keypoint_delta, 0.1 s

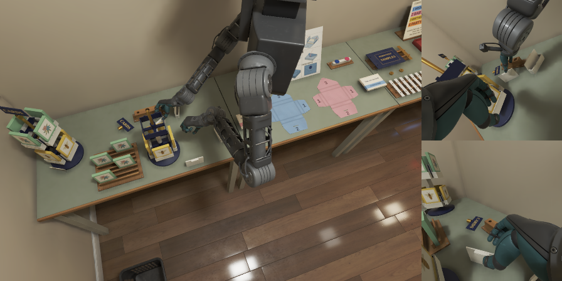R -309 1219 816, -39 81 -44, -76 0 65, 33, tips 15 23 125, 24 71 126, 6 71 125, -10 40 66. L -124 1141 668, -20 97 -14, 94 15 -31, 24, tips 15 -27 124, 24 -66 126, 6 -66 125, -10 -40 66. Base. Camera 1311, -1 88 47, 100 1 0

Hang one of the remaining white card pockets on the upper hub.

R496510495493500505505500495t500506500i500494500m500495500r500500500 L500500500504501499496499501t500500500i500499500m500500500r500500500
